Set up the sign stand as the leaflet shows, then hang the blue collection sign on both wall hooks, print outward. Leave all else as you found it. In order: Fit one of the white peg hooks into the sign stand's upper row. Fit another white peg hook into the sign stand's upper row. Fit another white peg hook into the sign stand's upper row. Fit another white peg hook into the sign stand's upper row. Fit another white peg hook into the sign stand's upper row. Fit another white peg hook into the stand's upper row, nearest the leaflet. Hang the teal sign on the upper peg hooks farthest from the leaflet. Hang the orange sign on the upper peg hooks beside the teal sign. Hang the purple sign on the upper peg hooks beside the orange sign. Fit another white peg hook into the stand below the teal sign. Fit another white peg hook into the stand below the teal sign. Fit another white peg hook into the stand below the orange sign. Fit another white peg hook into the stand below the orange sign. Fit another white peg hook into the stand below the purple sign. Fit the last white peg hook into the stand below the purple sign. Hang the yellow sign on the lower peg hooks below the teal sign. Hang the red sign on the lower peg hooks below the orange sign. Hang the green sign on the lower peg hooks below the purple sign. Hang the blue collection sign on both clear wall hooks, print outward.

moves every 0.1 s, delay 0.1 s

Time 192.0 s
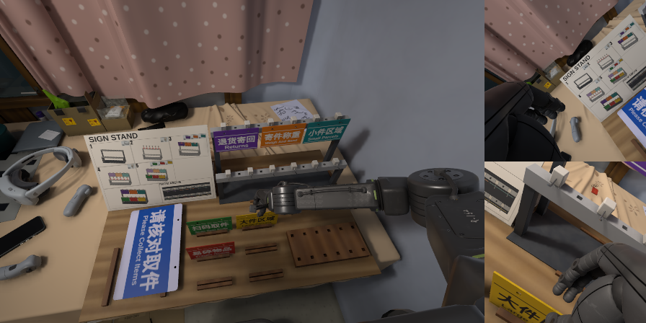C550 R514666335482597483485514598017t513525604i520554605m505556605r492534555l482533549e590586301 L399560266500600500516500401081t513510603i518411604m503410605r489410602l476412586e400531170 E492550

hold
R501506499
R500512499t500499500
R500517499
R500517500e493507501
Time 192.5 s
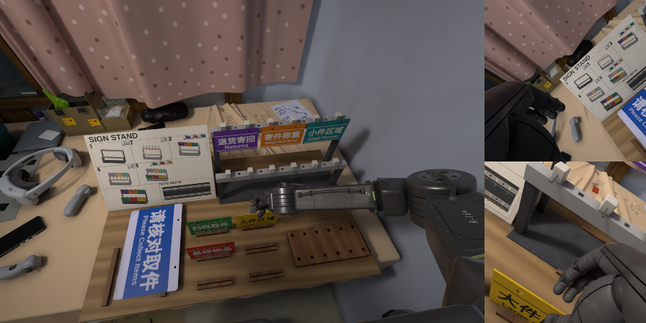C550 R514668335482597483485514598019t513524604i520555605m505556605r492534555l482533550e590587300 L399560267500600500516500401081t513510603i518411604m503410605r489410602l476412586e400531170 E492550

R501512500
hold
R501501499
Rt500502500i500498500m500497500
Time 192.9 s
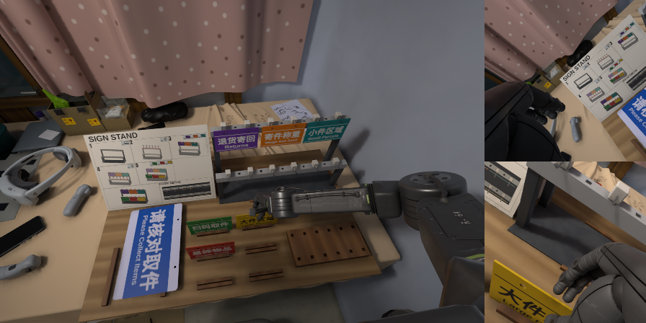C550 R514672336482597483485514598020t513523604i520555605m505556605r492534555l482533550e588588300 L399559267500600500516500401081t513510603i518411604m503410605r489410602l476412586e400531170 E492550

Rt500504500i500496500m500495500
Rt500504500m500494499
Rt500504500i500496500m500494499
Rt500504500i500496500m500495500
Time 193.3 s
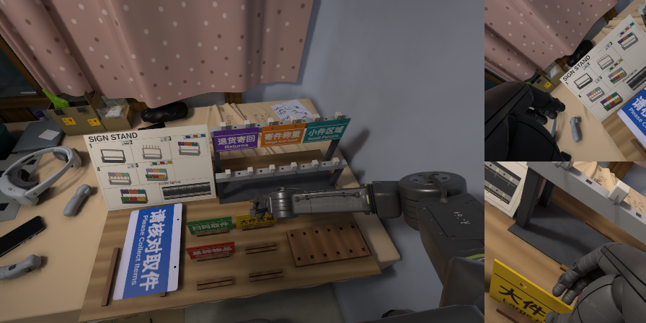C550 R514673336482597483485514598013t513526604i520552605m505552605r492534555l482533550e588588301 L399559267500600500516500401081t513510603i518411604m503410605r489410602l476412586e400531170 E492550

Rt500504500i500496500m500496500
Rt500504500i500496500m500496500
Rt500504500i500496500m500495500
Rt500504500i500496500
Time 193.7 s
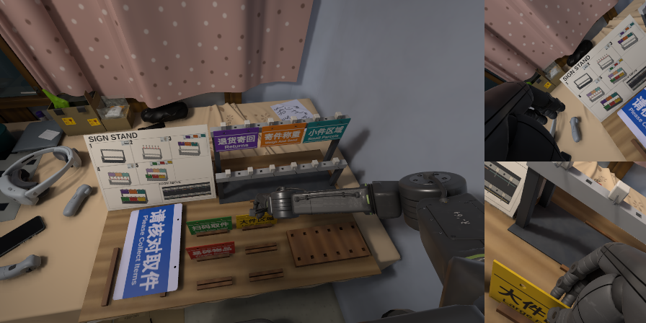C550 R514673336482597483485514598004t513530604i520548605m505546605r492534555l482533550e588588300 L399559267500600500516500401081t513510603i518411604m503410605r489410602l476412586e400531170 E492550

Rt500501500i500495500m501500500
Rt500504499i500499500m500498499
Rt501509496i499498498m499496497r500500498l500500498
Rt501515494i498496497m499493496l501500498
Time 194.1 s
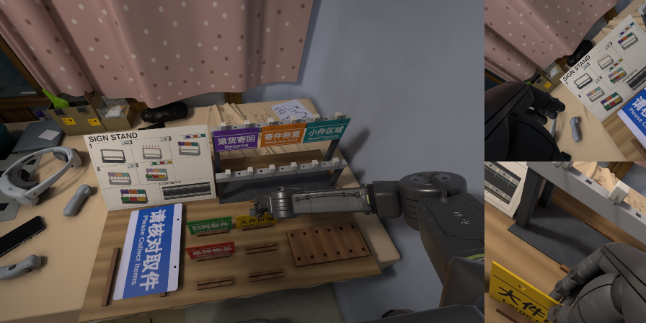C550 R514673336482597483485514598000t513531605i520544606m506545605r492534555l482533550e588588301 L399559267500600500516500401081t513510603i518411604m503410605r489410602l476412586e400531170 E492550

Ri499495497r500500497
R501498499m500493496l501500498
R501492499i499495498r500500498
R501485499r500500498l500500498
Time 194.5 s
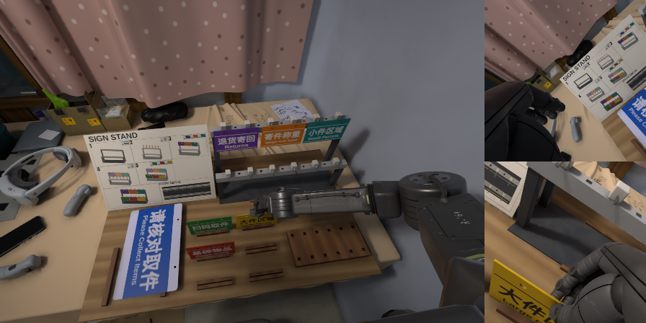C550 R514673335482597483484514598000t513534604i520544604m506544605r492534553l483533548e588588300 L399559266500600500516500401081t513510603i518411604m503410605r489410602l476412586e400531170 E492550

R500479501r500500498l500500498
R500476505501500500500
R500473516503500500500r500500498l500500498
R503472526505500501500
